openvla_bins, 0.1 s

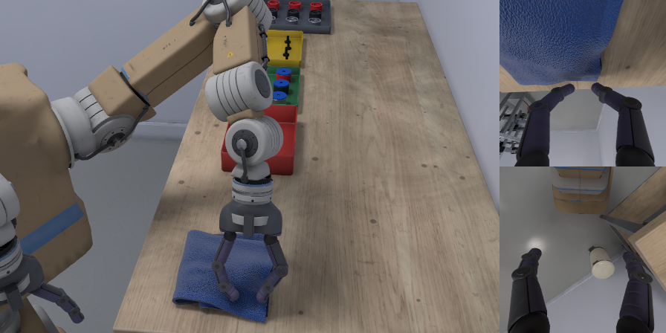R -300 235 766, 0 81 58, 78 -36 51, 126, tips 0 -74 146, 0 74 147. L -3 190 869, -4 97 23, 99 7 -9, 26, tips 0 22 146, 0 -21 147. Camera 1603, 0 -81 -58

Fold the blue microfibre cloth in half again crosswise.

128 128 128 128 128 128 255 128 128 128 128 128 128 128 130 129 128 128 128 51 128 128 128 128 128 128
